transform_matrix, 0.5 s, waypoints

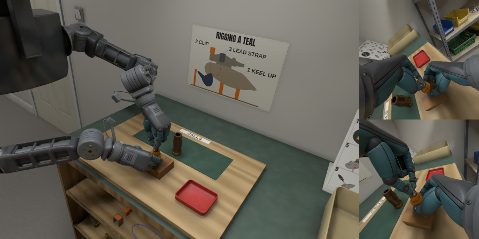R 636 92 70, -1 82 -58, 100 1 0, 14, tips 15 27 124, 15 67 125, 6 45 62, -10 43 56. L 637 91 127, -1 0 -100, -100 3 1, 0, tips 15 -35 124, 17 -55 126, 6 -44 66, -10 -41 58. Camera 1061 -398 614, -48 71 -51, 80 60 7
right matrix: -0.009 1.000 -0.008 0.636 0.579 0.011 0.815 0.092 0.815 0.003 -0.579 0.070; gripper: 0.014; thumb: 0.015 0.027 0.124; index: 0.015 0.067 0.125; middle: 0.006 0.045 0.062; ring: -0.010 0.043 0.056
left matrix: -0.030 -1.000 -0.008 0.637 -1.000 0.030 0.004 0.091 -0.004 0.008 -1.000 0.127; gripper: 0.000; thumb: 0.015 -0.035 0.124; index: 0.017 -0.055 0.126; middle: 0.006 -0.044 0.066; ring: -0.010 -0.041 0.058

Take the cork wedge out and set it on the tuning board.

right matrix: -0.002 1.000 -0.011 0.636 0.587 0.010 0.810 0.090 0.810 -0.005 -0.587 0.063; gripper: 0.000; thumb: 0.014 0.060 0.110; index: 0.021 0.036 0.112
left matrix: -0.030 -1.000 -0.009 0.637 -1.000 0.030 0.004 0.090 -0.004 0.009 -1.000 0.132; thumb: 0.017 -0.043 0.121; index: 0.018 -0.045 0.122; middle: 0.006 -0.045 0.063; ring: -0.011 -0.043 0.055
